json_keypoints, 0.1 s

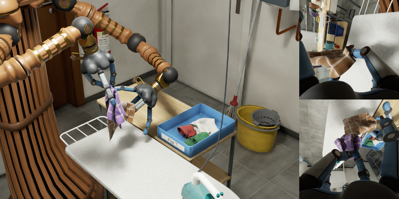R 556 -254 1285, 20 16 -97, 76 60 26, 0, tips 0 6 171, 115 0 177, 11 16 183, -116 0 177. L 546 -74 1046, -58 -63 -52, -55 77 -33, 0, tips 0 5 175, 139 0 161, 0 -13 178, -140 0 160. Base. Camera 1269 -1575 2124, -32 80 -52, 93 36 -2
{"right": {"points": [532.7, -274.2, 1401.3, 548.7, -260.5, 1282.7, 563.9, -248.5, 1287.8], "thumb": [0.0, 6.4, 170.8], "index": [115.4, -0.1, 177.3], "middle": [10.8, 15.9, 183.3], "ring": [-115.9, 0.0, 176.9]}, "left": {"points": [615.3, 1.5, 1107.9, 540.6, -66.6, 1042.4, 551.6, -81.9, 1049.0], "thumb": [0.0, 5.3, 175.5], "index": [138.7, -0.2, 161.2], "middle": [0.3, -12.6, 177.9], "ring": [-140.2, 0.1, 160.4]}, "base": [0.0, 0.0, 0.000]}

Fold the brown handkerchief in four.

{"right": {"points": [537.4, -291.3, 1379.1, 551.3, -280.8, 1259.9, 566.7, -269.0, 1264.4], "thumb": [0.0, 16.6, 163.0], "index": [115.1, 0.0, 177.5], "middle": [-0.3, -30.5, 149.3], "ring": [-115.6, 0.0, 177.4]}, "left": {"points": [615.8, 5.2, 1119.7, 544.2, -62.6, 1050.5, 555.6, -77.9, 1056.5], "thumb": [0.0, 1.4, 173.1], "index": [140.0, -0.2, 160.1], "middle": [0.3, -0.7, 171.0], "ring": [-141.1, -0.5, 159.5]}}
